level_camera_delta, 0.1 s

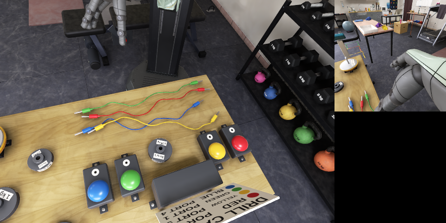R -152 395 513, -26 82 -50, -88 1 47, 115, tips 19 -13 148, 27 125 149, 5 126 150, -16 126 145. Base. Camera 679, 10 85 51, 99 -12 0

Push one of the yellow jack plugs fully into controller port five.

R500498504500500500500 B516500500
